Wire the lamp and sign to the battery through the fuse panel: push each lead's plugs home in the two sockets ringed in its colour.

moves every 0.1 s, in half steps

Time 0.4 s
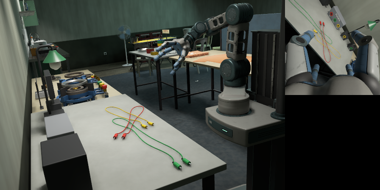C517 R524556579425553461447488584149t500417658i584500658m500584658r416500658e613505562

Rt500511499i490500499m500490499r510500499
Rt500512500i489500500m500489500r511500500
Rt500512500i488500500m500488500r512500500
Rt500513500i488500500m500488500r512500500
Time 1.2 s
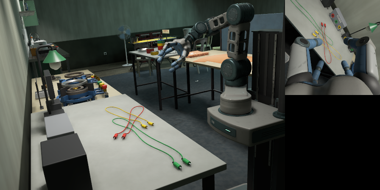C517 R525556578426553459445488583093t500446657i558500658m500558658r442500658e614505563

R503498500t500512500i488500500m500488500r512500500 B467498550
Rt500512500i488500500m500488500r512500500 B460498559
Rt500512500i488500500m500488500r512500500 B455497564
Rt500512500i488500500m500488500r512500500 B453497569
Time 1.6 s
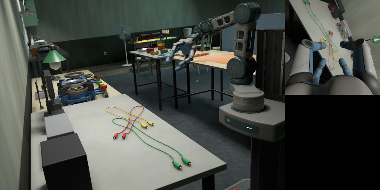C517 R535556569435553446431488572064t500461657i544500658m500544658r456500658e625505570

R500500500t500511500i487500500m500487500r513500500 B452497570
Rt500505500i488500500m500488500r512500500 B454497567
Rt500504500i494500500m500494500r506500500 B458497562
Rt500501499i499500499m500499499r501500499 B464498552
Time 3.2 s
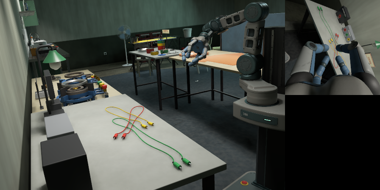C517 R555556578440553440425488565036t500472657i527500657m500527657r473500657e644505587

B502499439
B502499433
B502499429
R500500500 B502499426
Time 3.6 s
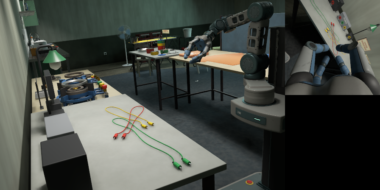C517 R560556597429553454440488579036t500472657i528500657m500527657r473500657e648505587

B502499423
B503499420
R500500500 B503499419
B502499419
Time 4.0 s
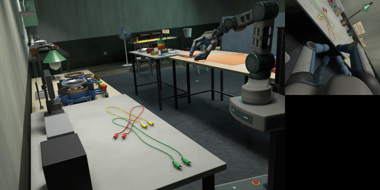C517 R571556617420553473461488591036t500472657i528500657m500528657r473500657e654505586

B502499418
B502499418
B502499420
B502499423
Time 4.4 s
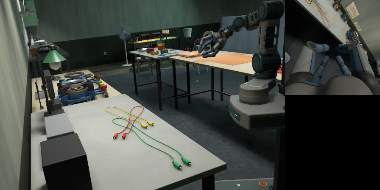C517 R587556634416553494485488598036t500472657i528500657m500528657r473500657e660505584

B502499425
B502499428
B502499433
B501499438
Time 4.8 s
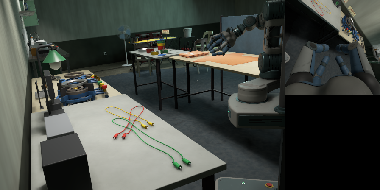C517 R603556645416553512507488599036t500472657i528500657m500528657r473500657e664505580

B501499443
B501499447
B501499453
B501499460
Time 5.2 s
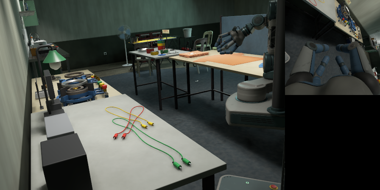C517 R617556651419553525522488597036t500472657i527500657m500528657r473500657e666505577

B501499468
B500499475
R497500500 B500499482
B500499489
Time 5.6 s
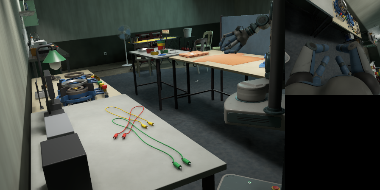C517 R623556653421553531529488595036t500472657i527500657m500528657r473500657e667505575

B501499497
B508499506
B520499516
B533500531
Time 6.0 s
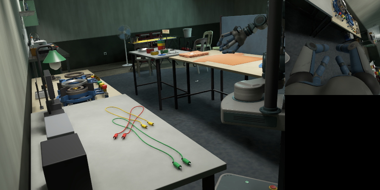C517 R617556656421553531529488595036t500472657i527500657m500528657r472500657e664505577

B544501546
R496500501 B552503553
B558504555
B562504555
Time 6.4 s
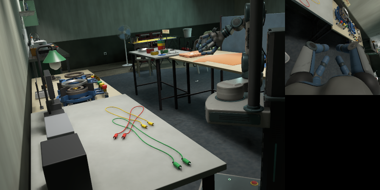C517 R588556662418553521518488598036t500472657i528500657m500528657r472500657e642505590

B562504553
R499500499 B559505551
B553504546
R501500499 B545504535
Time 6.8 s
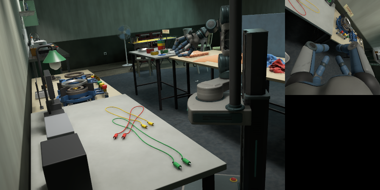C517 R547556665416553508502488599036t500472657i528500657m500528657r472500657e615505601

B535503526
B523503516
B510503505
R506498500
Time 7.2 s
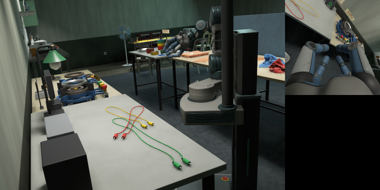C517 R535556665416553504497488599036t500472657i528500657m500528657r472500657e603505605

hold
hold
hold
hold
B500500500
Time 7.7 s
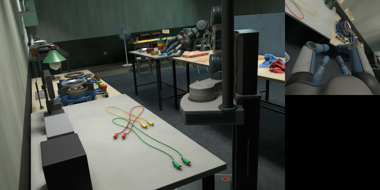C517 R537556665415553505498488599036t500472657i528500657m500528657r472500657e603505605

R494500500500498500500
R482502498501494499500
R462506498503486497500
R439512495506476497500
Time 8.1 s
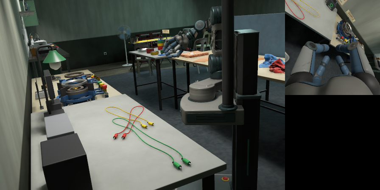C517 R534556665416554502495487599036t500472657i528500657m500528657r472500657e602505608

R415516487507468496500
R396518475510462496500
R375522459514456495500e458500569
R358528442514450495500e442502572
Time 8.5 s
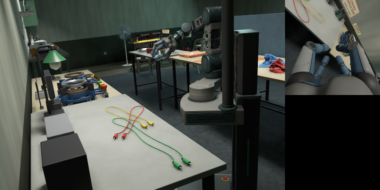C517 R511561659420557482465481592036t500472657i528500657m500528657r472500657e595505621

R346532418516444496500e419504572
R339538391518438496500
R341542361521434499500
R349544332521434502500
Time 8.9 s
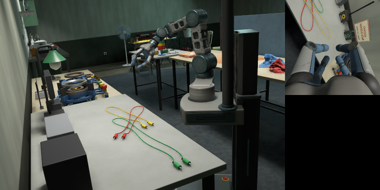C517 R479569636436564457428472564036t500472657i528500657m500528657r472500657e574506634

R366546307521434505500
R389548287521432507500
R417550275521434507500e369522465
R445548273520438509500
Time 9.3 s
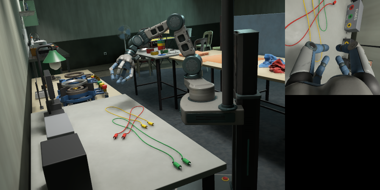C517 R455579592460570441409463518036t500472657i528500657m500528657r472500657e544509632

R476546279517442512500
R495542293514448512500
R513538318513454510500
R524532346510460510500
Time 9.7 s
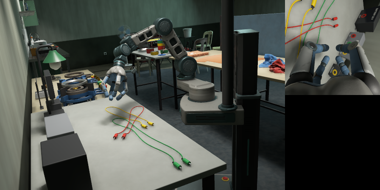C517 R453588553478574437411458481036t500472657i528500657m500528657r472500657e525513616

R526526380505468509500
R523518417504478507500
R515510452503488503500
R507502482
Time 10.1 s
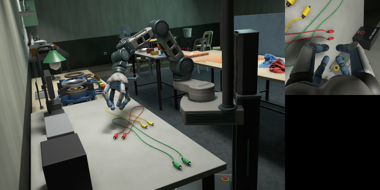C517 R459593529488577437420455460036t500472657i528500657m500528657r472500657e519515607

hold
hold
R500500500
hold
hold
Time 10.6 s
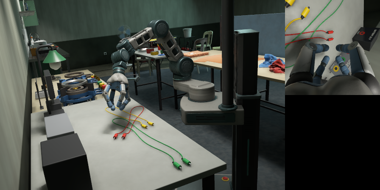C517 R459593529488577437420455460036t500472657i528500657m500528657r472500657e519515606

hold
hold
R498524477491498503500
R497550453484498504500
R494562442482500504500e465538472
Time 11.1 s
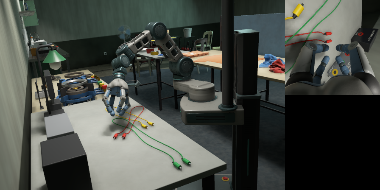C517 R458600522488572432421451463037t500472657i528500657m500528657r472500657e515517604

R495560443482500504500
R497560445480500505500
R495560446482500504500
R498552460489500503500
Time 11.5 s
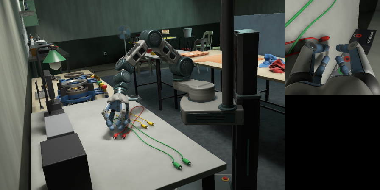C517 R457611512486563424422445469037t500472657i528500657m500528657r472500657e507526597

R498538480
R499526493t500503499i496500499m500496499r504500499
R500520497t500504500i496500500m500496500r504500500
R500514500t500502499i497500499m500497499r503500499
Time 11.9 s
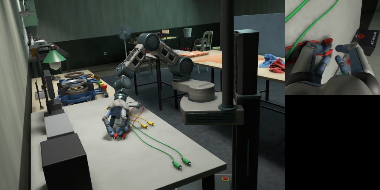C517 R457617509486562423423444470030t500476657i525500657m500525657r476500657e504530594

R500512500t500503499i495500498m500495498r505500498
R500510500500500500500t500504499i492500497m500492497r507500497
R500510500
hold
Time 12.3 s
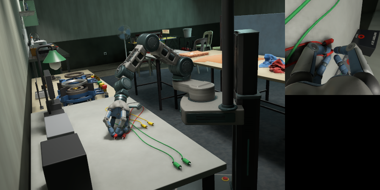C517 R457618509486561422423444470019t500480655i518500654m500518654r479500655e503531594

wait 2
R499504501t500502499i497500499m500497499r507500498
R497500500
R499494499t500504499i496500499m500496499r508500498
R499486499i497500499m500497499r508500497
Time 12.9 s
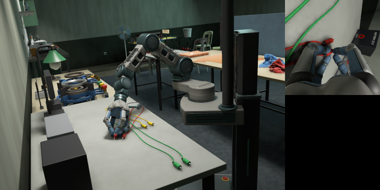C517 R457618509486562423423444470016t500479655i514500653m500514653r480500656e503530594

R497478494507506499500t500502500i502500501m500502501r504500498
R496474490513514496500t500499500i506500502m500506502r501500499
R495470486518520496500t500501500i505500502m500505502r502500499
R493470484523526495500t500501500i504500502m500504502r502500500
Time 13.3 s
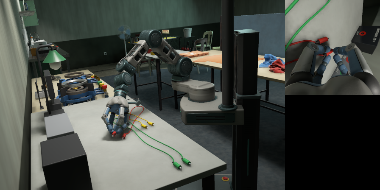C517 R456614508482566427420447472019t500478656i516500654m500516654r480500656e508525592

R492470483523530492500i501500501m500501501
R489474480521530491500t500503499i499500500m500499500r504500499
R488476479520532492500t500504498i497500499m500497499r505500497
R486478477517534492500i496500498m500496498r506500497
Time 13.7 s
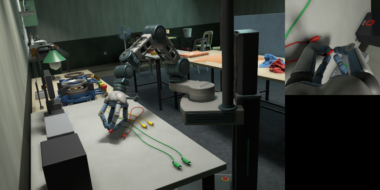C517 R454608505473578444412456481021t500478657i518500655m500518655r480500656e513520586

R488478476511536495500t500505498i496500498m500496498r507500497
R485482478504538499500t500503498i498500499m500498499r505500497
R485482478497538503500t500504498i498500499m500498499r506500497
R483486477493536507500t500505498i498500499m500498499r508500497e512510469
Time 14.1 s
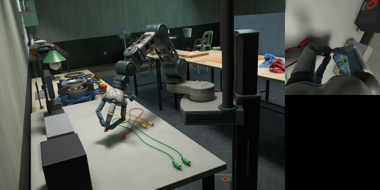C517 R450604500461582458409459506016t500479656i514500653m500514653r481500655e515519579

R484488474491534511500
R482492478490532515500i498500499m500498499
R481494477488530520500r508500496
R481498477488530522500
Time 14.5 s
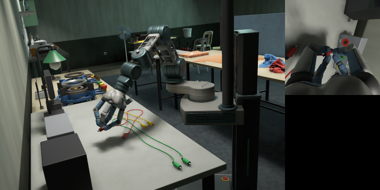C517 R445601495444574463418452530014t500479656i513500653m500513653r481500656e518521572

R481502480488526522500
R483504483491520520500
R486504491494514514500
R492502494496510510500
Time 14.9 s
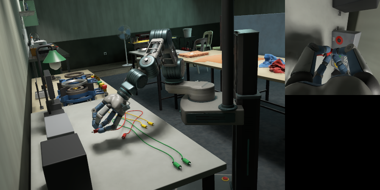C517 R441602492429563469430445546014t500479656i512500652m500512652r481500656e519525564

R494502497t500503499i503500501m500503501r504500498
R496502499t500501500i506500503m500506503r501500500
hold
hold
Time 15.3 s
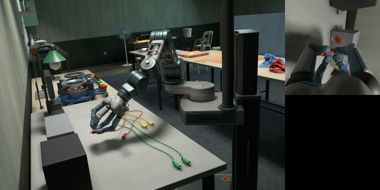C517 R440602491427561470433444548019t500478657i516500654m500516654r480500656e519527562

Ri501500501m500501501r503500499
hold
hold
R483508486t500506498i495500498m500495498r507500497
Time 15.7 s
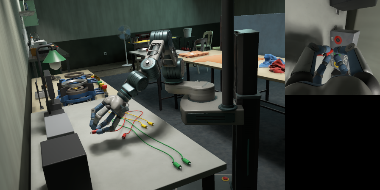C517 R440602491427561470433444548021t500478657i518500656m500518656r480500656e519527562

R464516471500502500500t500509496i489500495m500489495r513500494
R455522462501504499500t500510496i489500494m500489494r514500493
R458520465500504497500t500510495i490500495m500490495r515500492
R467514474t500512494i491500494m500491494r518500490
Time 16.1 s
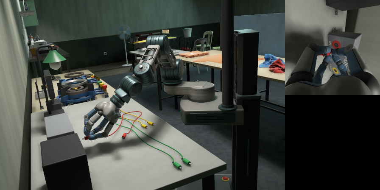C517 R432606484427562472433444549011t500480656i510500652m500510652r482500656e513532555

R475508483t500514493i489500493m500489493r521500488
R483502488t500512494i491500494m500491494r518500490
R489500494t500507497i497500499m500497499r512500494
R489500497
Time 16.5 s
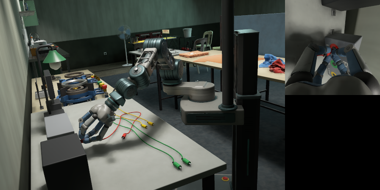C517 R428607482427563472433445550010t500481656i510500652m500510652r482500656e510535552

R492500497t500508496i497500498m500497498
R493498496t500508496
R493498496
R490500498t500510495i493500496m500493496r516500492
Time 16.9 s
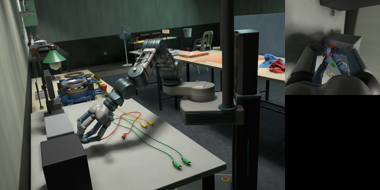C517 R427607481428563472433445549011t500480656i511500652m500511652r482500656e509535551

R490500501t500513494i489500494m500489494r520500489
R492500500t500515492i486500491m500486491r523500486
R493500496t500517491i483500489m500483489r526500484
Rt500519489i481500487m500481487r529500481
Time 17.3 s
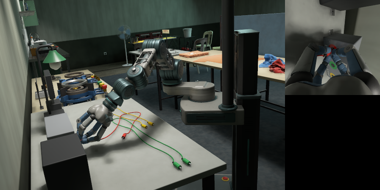C517 R426607481428563471433445549009t500481655i509500651m500509651r482500655e509535551

R493500498t500520489i480500486m500480486r530500480
hold
hold
R493498498
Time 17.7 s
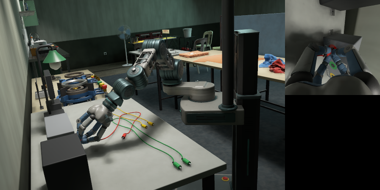C517 R426607481428563472433445549008t500482655i509500651m500509651r483500655e509535551

hold
hold
hold
R496500499t500517490i483500488m500483488r526500483
Rt500507496i497500497m500497497r513500492
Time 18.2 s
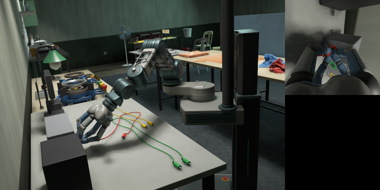C517 R426607481428563472433445549009t500481655i509500651m500509651r483500655e509535551

R496498499t500495501i513500504m500513504r496500500
Rt500491502i519500506m500519506r490500502
R499498499t500491503r489500503
Rt500493502
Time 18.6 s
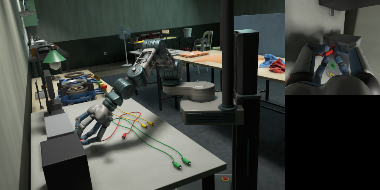C517 R426607481428563471433445549031t500472657i521500655m500522655r473500657e509535551

R497498500t500498500i509500503m500509503r497500501
R497498500i510500503m500509503
R500498503t500501500i511500504m500509504
R504500504500498503500i511500504m500510504
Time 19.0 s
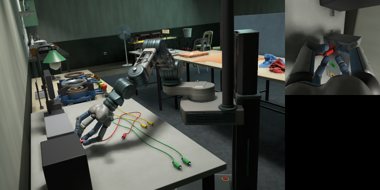C517 R427607481427563471433445549035t500471657i526500656m500526657r471500658e509535551

R513506507500496503500i510500504m500509503
R518512510499496501500t500504500i501500502m500501501r504500500
R518514507t500506497i490500496m500488496r510500496
R510512507t500513494i476500489m500475489r520500491
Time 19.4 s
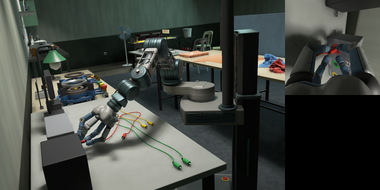C517 R430609482427561469432444548029t500476656i525500657m500524657r478500656e511534553

R503508500t500504500i493500499m500495499r503500500
R500506500t500505502i495500502m500500502r500500503
Rt500501503i505500505m500505505r491500504
Rt500502501i499500502m500500502
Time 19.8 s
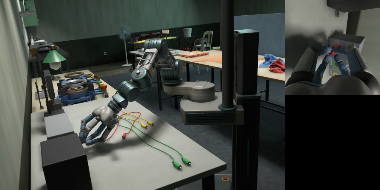C517 R430610482427561469432444548019t500482657i519500657m500520657r478500657e511535553

Rt500503501i497500501m500497501
Rt500501499i498500499m500498499r502500499
Rt500508496i488500494m500489495r514500495
Rt500501500i499500500m500498500r504500500
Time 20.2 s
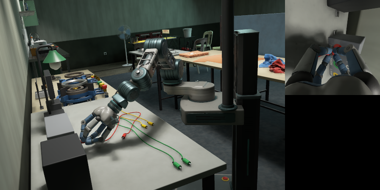C517 R430610482427562469432444548009t500486656i512500655m500514655r481500655e511535553

Rr502500501
Rt500504498i494500497m500493497r507500497
Rt500513493i481500489m500481489r519500490
Rt500516491i476500485m500476485r524500486
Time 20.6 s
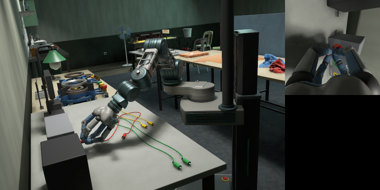C517 R430610483427561469432444548005t500488655i509500654m500512655r483500656e511535553

R500500500t500511495i485500492m500483491r517500491
R499498499i487500493m500485492r516500492
R494496497t500508496i489500494m500487493r515500493
R489496497i490500494m500488493r513500493
